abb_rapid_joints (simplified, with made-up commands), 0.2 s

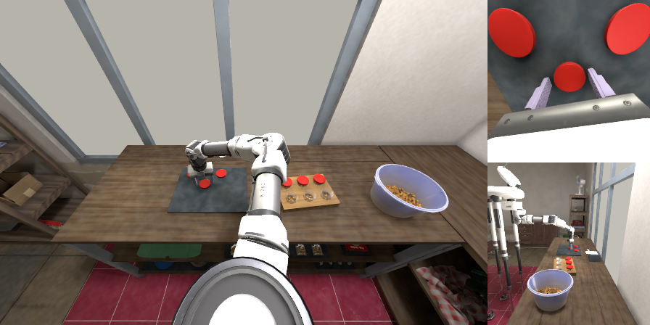R joints 18 94 -115 84 -83 66 -129, 772 196 785, -1 0 -100, 21 -98 0, 71. Torso joints 662. Base. Head -1 45. Camera 251 -1 1456, 70 -1 -71, -1 -100 0
MoveAbsJ [18.4,93.6,-114.6,83.6,-82.9,66.1,-129.4], v10, fine, tool0;
g_MoveTo 70.8;
Set_torso [662.2];
Set_base [0.0,0.0,0.0];
Set_head [-0.8,45.2];

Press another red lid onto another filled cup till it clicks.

MoveAbsJ [18.3,93.5,-114.6,83.6,-82.9,66.1,-129.9], v10, fine, tool0;
g_MoveTo 30.8;
Set_base [0.1,0.1,0.0];
